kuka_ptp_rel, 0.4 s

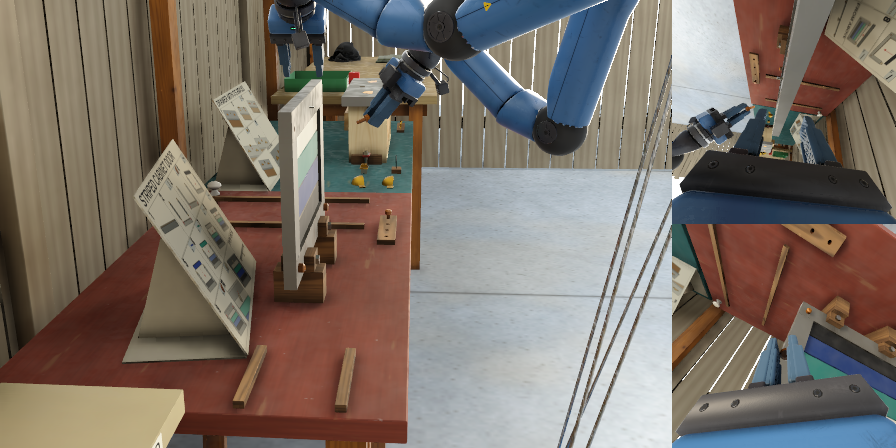R joints 41 8 119 18 -92 -70, 492 -478 278, 61 -12 -78, -42 79 -45, 15. L joints -33 59 54 29 -92 -50, 612 -264 406, 0 -58 -82, 100 -1 1, 48. Torso joints 703. Base. Camera 431 1147 555, 8 -95 -30, -100 -8 -1

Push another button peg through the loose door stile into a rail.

R: PTP_REL {A1 0.51, A2 1.05, A3 7.63, A4 8.32, A5 -3.10, A6 30.38}
R: GRIP(0.0)
L: PTP_REL {A1 0.00, A2 0.03, A3 -0.08, A4 0.00, A5 0.03, A6 -0.02}
